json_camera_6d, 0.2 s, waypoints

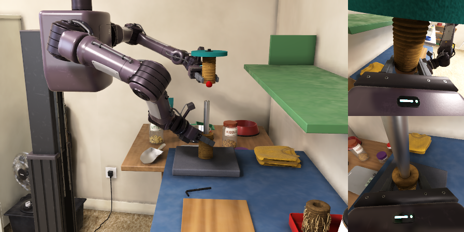R 132 97 1384, 79 42 45, 38 24 -89, 56. L 149 -154 1474, 28 44 -85, -96 7 -28, 57. Base. Camera 556, 0 -96 -26
{"right": {"position": [0.132, 0.097, 1.384], "rotation": [0.487, -0.873, -0.032, 0.378, 0.244, -0.893], "gripper": 0.056}, "left": {"position": [0.149, -0.154, 1.474], "rotation": [0.059, -0.895, -0.442, -0.958, 0.073, -0.277], "gripper": 0.057}, "base": [0.000, 0.000, 0.000]}

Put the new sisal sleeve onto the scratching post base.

{"right": {"position": [0.132, 0.098, 1.385], "rotation": [0.489, -0.872, -0.030, 0.379, 0.243, -0.893], "gripper": 0.085}, "left": {"position": [0.148, -0.155, 1.474], "rotation": [0.059, -0.895, -0.441, -0.958, 0.074, -0.277], "gripper": 0.047}, "base": [0.000, 0.000, 0.000]}
